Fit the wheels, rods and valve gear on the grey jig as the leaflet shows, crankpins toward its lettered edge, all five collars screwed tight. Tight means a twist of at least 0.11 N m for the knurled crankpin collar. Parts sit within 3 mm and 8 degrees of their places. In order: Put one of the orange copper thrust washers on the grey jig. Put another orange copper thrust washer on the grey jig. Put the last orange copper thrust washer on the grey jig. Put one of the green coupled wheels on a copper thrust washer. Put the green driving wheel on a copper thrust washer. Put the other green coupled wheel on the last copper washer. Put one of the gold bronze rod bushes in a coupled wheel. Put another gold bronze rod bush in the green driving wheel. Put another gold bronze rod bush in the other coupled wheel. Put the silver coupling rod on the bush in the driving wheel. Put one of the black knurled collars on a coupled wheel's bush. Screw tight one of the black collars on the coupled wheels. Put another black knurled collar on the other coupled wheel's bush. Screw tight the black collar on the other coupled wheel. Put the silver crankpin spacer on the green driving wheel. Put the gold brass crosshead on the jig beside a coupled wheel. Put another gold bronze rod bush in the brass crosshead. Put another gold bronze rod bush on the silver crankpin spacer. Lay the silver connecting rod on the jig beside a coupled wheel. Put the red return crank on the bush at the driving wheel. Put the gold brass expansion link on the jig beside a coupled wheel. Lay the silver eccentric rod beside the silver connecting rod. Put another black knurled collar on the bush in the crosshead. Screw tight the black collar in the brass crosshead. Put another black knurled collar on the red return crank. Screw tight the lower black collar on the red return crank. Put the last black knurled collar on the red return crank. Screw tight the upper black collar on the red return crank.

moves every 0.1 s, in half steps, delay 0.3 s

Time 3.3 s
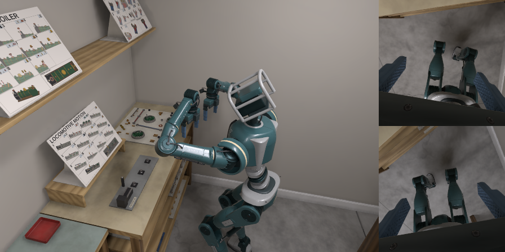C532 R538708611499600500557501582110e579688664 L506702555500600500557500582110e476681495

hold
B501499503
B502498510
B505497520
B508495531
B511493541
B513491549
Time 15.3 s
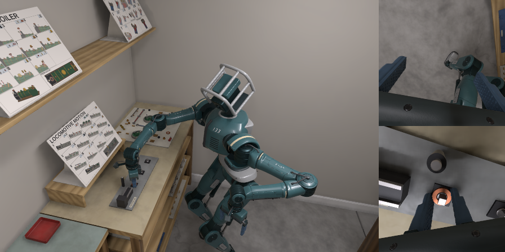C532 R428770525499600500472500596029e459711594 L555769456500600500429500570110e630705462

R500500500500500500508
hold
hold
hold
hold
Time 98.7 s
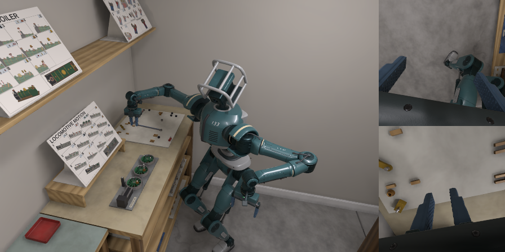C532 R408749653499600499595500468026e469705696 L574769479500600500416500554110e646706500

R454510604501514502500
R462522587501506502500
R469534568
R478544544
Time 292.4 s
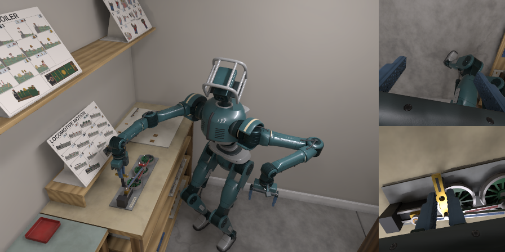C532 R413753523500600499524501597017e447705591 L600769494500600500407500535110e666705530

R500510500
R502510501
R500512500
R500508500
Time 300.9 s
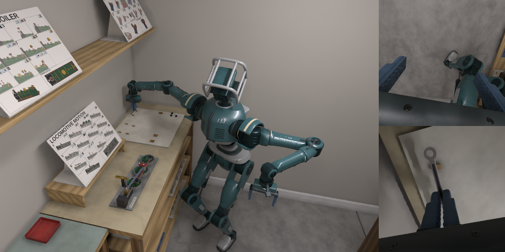C532 R397759724498600499597502475006e469700699 L600769494500600500407500535110e666705529

R516466380e533492515
R518488370498502499500e522500510
R519500366498502499500e509502505
R519502366499504498500e498504499
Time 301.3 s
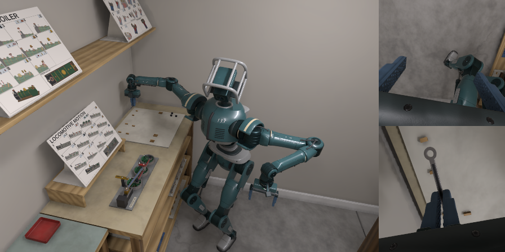C532 R399745709497600500597503475006e474696702 L600769494500600500407500535110e666705529

R520502364
R517502366499504498500
R518504364
R519502366498504499500
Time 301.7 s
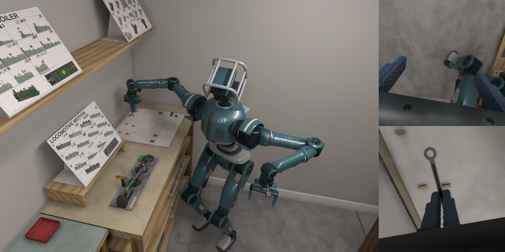C532 R404744678498600500596502473006e476697703 L600769494500600500407500536110e666705529

R519502368
R518500370498504499500
R519502368
R519502368499504498500
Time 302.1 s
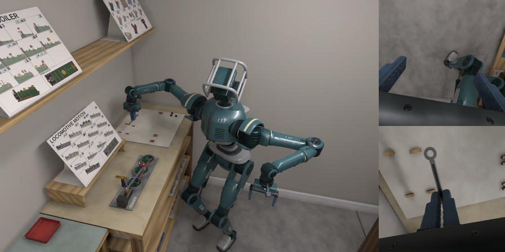C532 R409745651498600499595502470006e467698698 L600769494500600500407500536110e666705529

R519500368
R519500368500504500500
R518500370
R518500370500504500500e438518407
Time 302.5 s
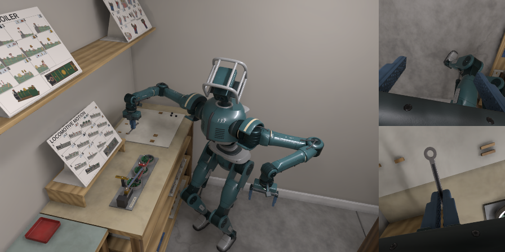C532 R413745627499600499595500468006e457702690 L600769494500600500407500536110e666705529

R516500370
R517500368498502499500
R519502368498502499500
R518502370500504500500
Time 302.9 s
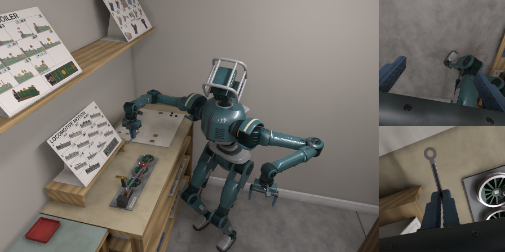C532 R417745600499600500594500465006e443707671 L600769494500600500407500536110e666705529

R518500372
R518500372498502501500
R516500384498502501500
R516502395
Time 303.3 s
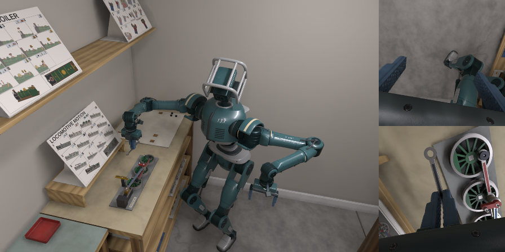C532 R421745572500600500593500463006e435710647 L600769494500600500407500536110e666705529

R512502408
R508504423
R505510441
R505514458
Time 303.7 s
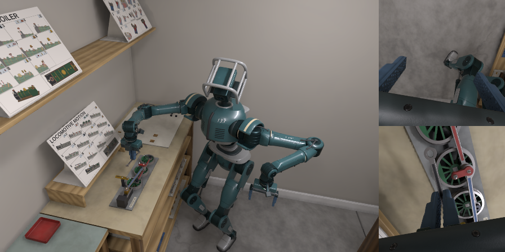C532 R426745546500600499593499463006e436710618 L600769494500600500407500535110e666705529

R504516476500502500500
R500514492
R498510499
hold
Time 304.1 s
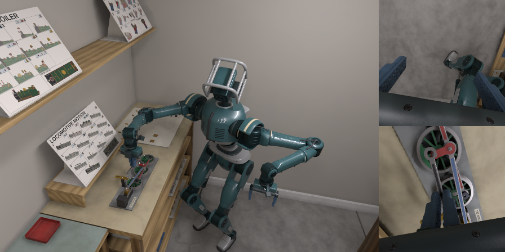C532 R427747537500600499593499463006e438709610 L600769494500600500407500536110e666705529

R499502502
hold
hold
hold
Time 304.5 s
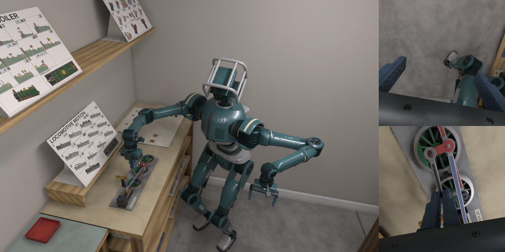C532 R427749537500600499592499462006e438710609 L600769494500600500407500536110e666705529

R501504498498500499500
R501508498
R499508498
R499506498499500502500
R501504498
hold
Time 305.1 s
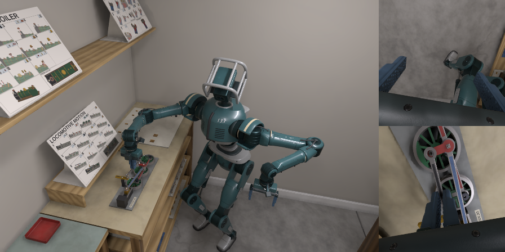C532 R427750536500600498592499462006e438711610 L600769494500600500407500535110e666705529

hold
hold
R499500502
R499502502501502498500
R499504502
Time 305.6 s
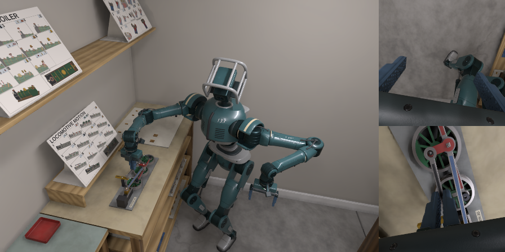C532 R427751536500600498592500462006e438711610 L600769494500600500407500535110e666705529

R500508500
R500510500
R500512500
R500512500
R500512500
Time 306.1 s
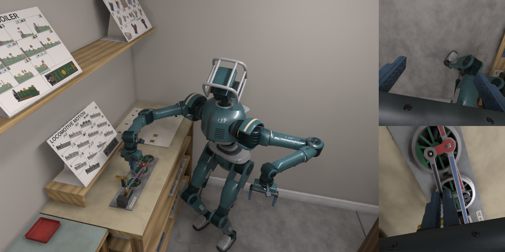C532 R427752536501600498592499461006e438712610 L600769494500600500407500536110e666705529

R500508500
hold
hold
R500504500502500501515
